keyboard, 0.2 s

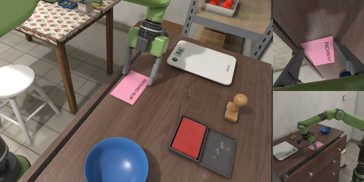R 41 423 466, -16 94 -30, 88 0 -47, 80. Camera 1384, 6 72 69, 100 -9 0

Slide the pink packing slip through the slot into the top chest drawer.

> r1 x6
